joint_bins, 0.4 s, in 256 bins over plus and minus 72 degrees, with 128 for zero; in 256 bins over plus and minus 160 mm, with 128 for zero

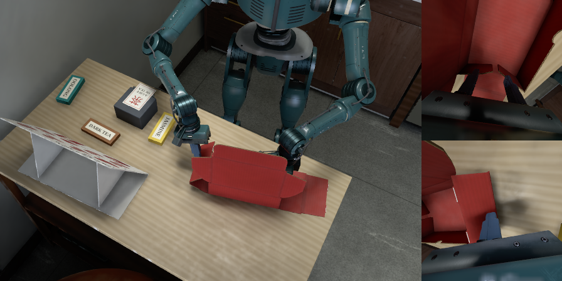R joints 45 33 -51 87 56 -78 37, 532 -163 74, 20 23 -95, 5 -97 -23, 0. L joints 57 18 -59 67 54 -92 -46, 551 125 80, 2 -2 -100, -100 -8 -2, 56. Torso joints 461. Base. Camera 1303 65 1314, -56 -13 -82, -25 97 1

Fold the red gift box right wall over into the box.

124 134 134 118 141 136 108 63 128 128 128 128 128 128 128 130 128 128 128 128
